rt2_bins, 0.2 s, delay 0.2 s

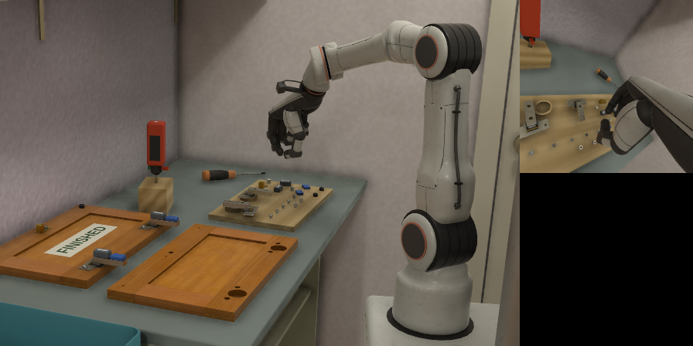R 394 -454 931, 0 0 -100, 58 -82 0, 4, tips 24 48 154, 25 85 156, 9 62 106, -14 57 94, -31 55 84. Camera 274 1383 1391, 10 -96 -26, -99 -11 3

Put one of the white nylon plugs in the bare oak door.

0 116 130 114 137 129 86 248 128 128 128 128 128 128 128 128 128 128 128 128 128 128 128
